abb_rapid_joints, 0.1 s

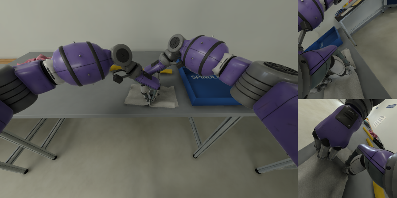R joints 113 18 -81 55 112 -70 -60, 618 -11 889, 0 2 -100, 0 100 2, 0, tips 16 36 125, 21 52 126, 4 49 127, -12 47 122. L joints 114 30 -86 88 106 -60 -39, 524 -7 889, 0 0 -100, 0 100 0, 0, tips 13 -36 125, 22 -51 126, 4 -51 126, -13 -47 122. Torso joints 358. Base. Head 0 46. Camera 188 0 1239, 70 0 -72, 0 -100 0
T_ROB_R: MoveAbsJ [113.3,18.4,-80.7,54.7,111.9,-69.8,-59.8], vmax, fine, tool0;
T_ROB_R: g_MoveTo 0.0;
T_ROB_R: Set_thumb [15.5,36.4,125.2];
T_ROB_R: Set_index [21.0,52.0,126.1];
T_ROB_R: Set_middle [4.2,48.5,126.6];
T_ROB_R: Set_ring [-12.3,47.0,121.7];
T_ROB_L: MoveAbsJ [114.0,30.3,-85.8,88.3,105.6,-59.7,-38.5], vmax, fine, tool0;
T_ROB_L: g_MoveTo 0.3;
T_ROB_L: Set_thumb [13.3,-35.5,125.4];
T_ROB_L: Set_index [21.8,-51.2,125.8];
T_ROB_L: Set_middle [3.9,-50.6,125.9];
T_ROB_L: Set_ring [-12.5,-47.3,121.9];
Set_torso [358.5];
Set_base [0.0,0.0,0.0];
Set_head [0.0,45.9];

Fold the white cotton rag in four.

T_ROB_R: MoveAbsJ [115.0,20.0,-79.8,55.6,112.5,-72.1,-59.3], vmax, fine, tool0;
T_ROB_R: Set_thumb [15.5,48.3,121.3];
T_ROB_R: Set_index [20.3,45.0,123.9];
T_ROB_R: Set_middle [4.6,43.8,124.3];
T_ROB_R: Set_ring [-12.3,46.8,121.6];
T_ROB_L: MoveAbsJ [116.9,28.5,-86.2,87.5,107.2,-60.4,-36.7], vmax, fine, tool0;
T_ROB_L: g_MoveTo 0.0;
T_ROB_L: Set_thumb [15.6,-49.1,120.8];
T_ROB_L: Set_index [20.7,-43.8,123.0];
T_ROB_L: Set_middle [4.4,-45.8,123.4];
T_ROB_L: Set_ring [-12.0,-46.5,121.2];
Set_base [-0.1,0.0,0.0];
Set_head [0.0,45.7];
